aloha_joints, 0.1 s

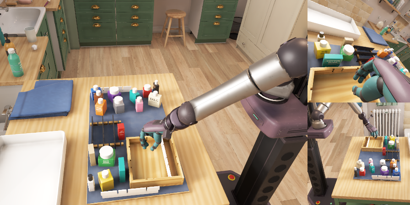R joints -54 56 -45 107 13 5 60, 568 89 117, 10 6 -99, 78 -62 4, 12, tips 15 33 124, 24 60 126, 6 61 125, -10 41 66, -21 39 60. Torso joints 811. Base. Camera 707 745 872, -17 -76 -63, -98 17 6
[-0.944, 0.977, -0.782, 1.875, 0.221, 0.088, 1.045, 0.13, 0.015, 0.033, 0.124, 0.024, 0.060, 0.126, 0.006, 0.061, 0.125, -0.010, 0.041, 0.066, -0.021, 0.039, 0.060, 0.811, 0.000, 0.000, 0.000]

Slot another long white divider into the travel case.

[-1.061, 1.143, -0.924, 1.668, 0.331, 0.394, 1.273, 0.13, 0.015, 0.034, 0.124, 0.024, 0.060, 0.126, 0.006, 0.061, 0.125, -0.010, 0.041, 0.066, -0.021, 0.039, 0.060, 0.811, 0.000, 0.000, 0.000]
